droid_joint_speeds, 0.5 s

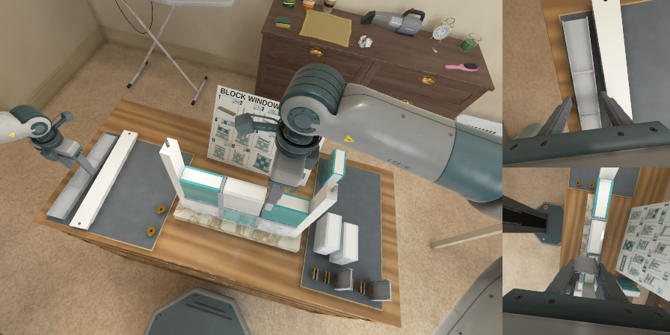R joints 117 30 -94 113 -64 90 -10, 497 -96 399, -1 0 -100, 100 3 -1, 56. L joints 97 74 -124 94 -90 63 -159, 514 576 56, 0 0 -100, 3 -100 0, 70. Torso joints 795. Base. Camera 257 -59 878, 49 5 -87, 27 -96 10

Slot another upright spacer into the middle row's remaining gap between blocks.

[-0.04, -0.03, -0.06, -0.02, -0.06, -0.06, -0.02, 0.64, 0.00, 0.00, 0.00, 0.00, 0.00, 0.00, 0.00, 0.45, 0.000, 0.000, 0.000, 0.000]
